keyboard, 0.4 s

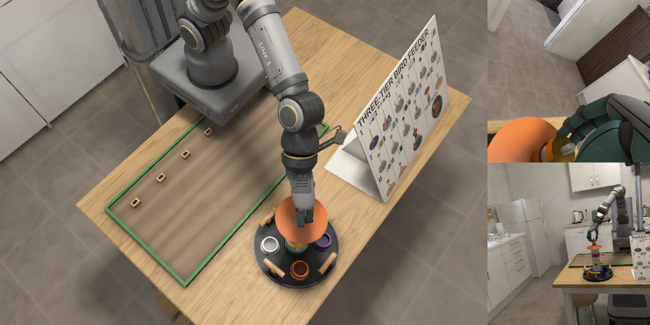R 72 735 280, 0 100 0, -4 0 -100, 23, tips 13 22 104, 20 57 105, 5 57 105. Base. Camera 1001, -6 88 47, 100 7 0

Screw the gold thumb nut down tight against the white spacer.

> s1 e28 x18 thumb 2 14 -8 index -1 -9 -2 middle 0 -8 -2
